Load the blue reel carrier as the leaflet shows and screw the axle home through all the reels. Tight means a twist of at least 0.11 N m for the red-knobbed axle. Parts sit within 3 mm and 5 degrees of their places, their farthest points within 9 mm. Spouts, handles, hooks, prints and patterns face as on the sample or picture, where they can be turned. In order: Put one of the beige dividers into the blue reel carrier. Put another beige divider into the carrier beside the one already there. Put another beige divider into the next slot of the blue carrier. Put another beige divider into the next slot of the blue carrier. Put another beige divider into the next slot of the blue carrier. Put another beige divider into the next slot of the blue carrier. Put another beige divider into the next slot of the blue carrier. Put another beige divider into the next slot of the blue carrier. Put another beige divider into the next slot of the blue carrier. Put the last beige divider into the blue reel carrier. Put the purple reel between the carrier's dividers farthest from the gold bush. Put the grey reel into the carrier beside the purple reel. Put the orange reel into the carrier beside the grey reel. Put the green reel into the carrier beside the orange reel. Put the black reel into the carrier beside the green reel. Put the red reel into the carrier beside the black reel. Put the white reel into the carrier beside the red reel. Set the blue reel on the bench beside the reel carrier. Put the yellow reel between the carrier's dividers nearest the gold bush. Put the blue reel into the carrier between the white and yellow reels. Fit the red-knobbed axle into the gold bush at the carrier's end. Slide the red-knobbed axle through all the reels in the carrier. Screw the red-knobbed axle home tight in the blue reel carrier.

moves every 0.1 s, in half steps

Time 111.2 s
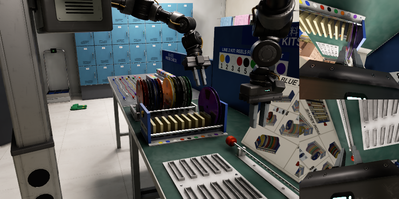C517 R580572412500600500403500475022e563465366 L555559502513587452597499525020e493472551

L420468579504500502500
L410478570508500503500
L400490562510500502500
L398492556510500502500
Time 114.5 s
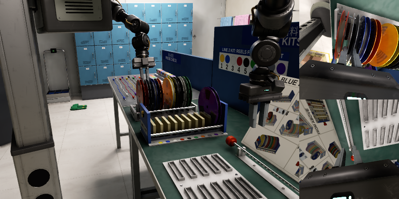C517 R580572412500600500403500475022e563465366 L494565540508594467597500525014e446467594

R500500500 L509428471
L510400460e516438500
L510390454e524432495
L511386451e525428492
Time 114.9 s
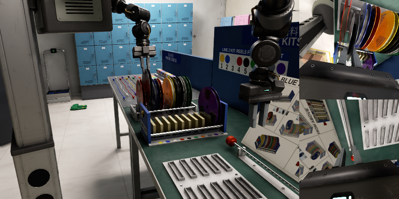C517 R580572412500600500403500475022e563465366 L496547533508594467597500525014e449457594

L512386453e523426490
L512390453e525426483
L516390452e527426479
L533406443e543436468
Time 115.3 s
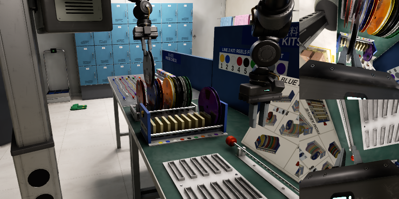C517 R580572412500600500403500475022e563465366 L499525523508594467597500525014e454443591

L553430436e561450455
L576476432e581482443
L593514436499500498500e585508440
L599540441
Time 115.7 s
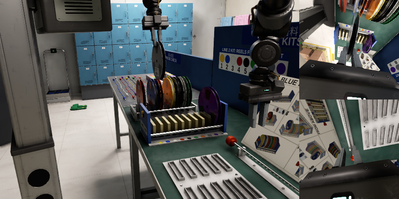C517 R580572412500600500403500475022e563465366 L512518510508594467597501525014e469437580

L599546443
L596548443
L598546442
L598546442
